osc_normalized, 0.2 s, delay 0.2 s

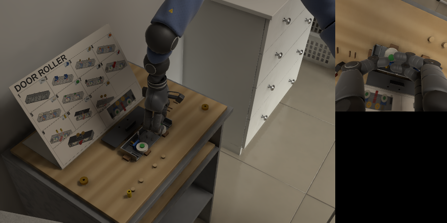R 397 -714 47, 0 0 -100, 85 53 0, 5, tips 0 -15 158, 15 15 160, -15 9 159. Base. Camera 956 56 1023, -44 -57 -69, -79 61 0

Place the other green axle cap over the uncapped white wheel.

[0.000, 0.004, -0.018, 0.001, 0.001, 0.007, 1.00, 0.000, 0.000, 0.000, 0.000, 0.000, 0.000, 0.000, 0.000, 0.000, 0.000, 0.000, 0.000]
